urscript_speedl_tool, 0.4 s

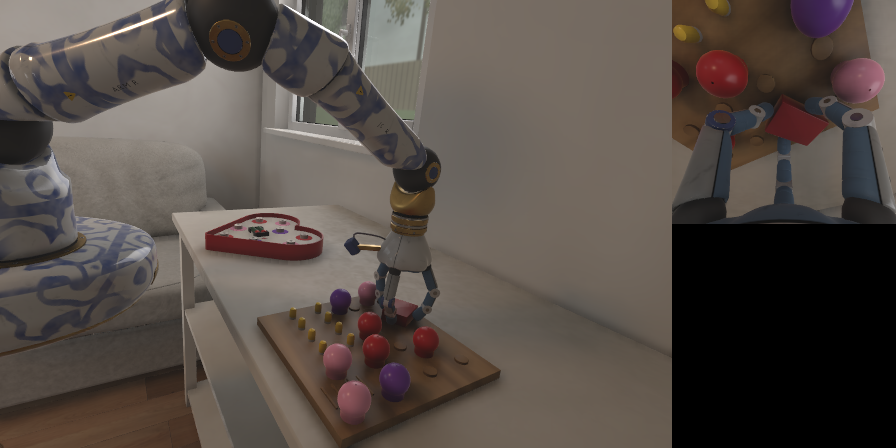R 134 315 583, 1 100 1, 51 -1 86, 47, tips 0 -22 146, 31 18 147, -31 18 147. Camera 352, 2 27 96, 100 -8 0

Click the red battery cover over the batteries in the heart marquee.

speedl(in_tool([0.058, 0.022, -0.102, 0.02, 0.00, -0.24]), a=5)
rq_move(181)
set_thumb([0.000, 0.014, 0.000])
set_index([0.000, 0.000, 0.000])
set_middle([0.000, 0.000, 0.000])
